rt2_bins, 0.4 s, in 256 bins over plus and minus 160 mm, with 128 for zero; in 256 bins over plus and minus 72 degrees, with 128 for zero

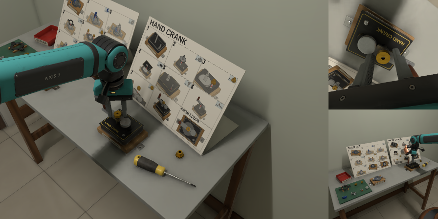R 546 193 897, 0 0 -100, -89 45 0, 35. Base. Camera 346 -488 1602, 34 62 -71, 88 -48 0

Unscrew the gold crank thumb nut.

0 128 128 128 128 128 48 174 128 128 128
